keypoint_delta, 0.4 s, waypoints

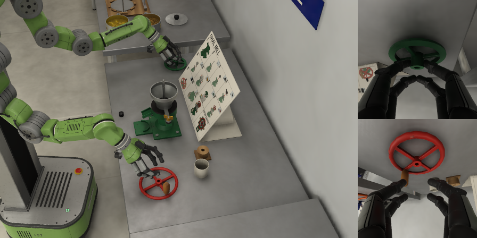R -73 1193 928, 69 71 -15, 21 0 98, 43, tips 18 -30 146, 18 30 147, -18 29 146, -18 -29 147. L 3 1252 1669, 69 71 -15, 22 0 98, 21, tips 18 17 147, 18 -19 147, -18 -8 144, -18 5 143. Base. Camera 1290, 1 71 70, 100 -1 0

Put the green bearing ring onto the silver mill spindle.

R499499500499500495501500504t500500500i500500500m500500500r500500500 L500498500497499484503499513t500481492i500525490m500514493r500486493 B500500499
